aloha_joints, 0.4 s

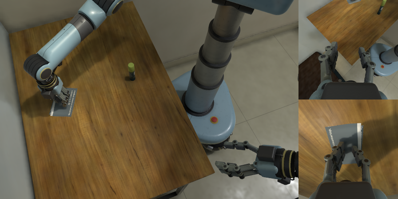R joints 29 25 52 22 -83 -33, 491 -477 764, -1 1 -100, 31 -95 -1, 20. L joints 25 11 85 65 -99 -79, 512 137 965, 6 -80 -60, -100 0 -9, 56. Torso joints 519. Camera 768 28 1670, -42 -19 -89, -41 91 0
[0.436, 0.197, 1.486, 1.129, -1.728, -1.386, 0.53, 0.497, 0.436, 0.915, 0.390, -1.456, -0.573, 0.19, 0.519]

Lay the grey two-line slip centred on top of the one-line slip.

[0.440, 0.194, 1.482, 1.125, -1.729, -1.386, 0.53, 0.518, 0.423, 0.843, 0.377, -1.408, -0.591, 0.19, 0.519]
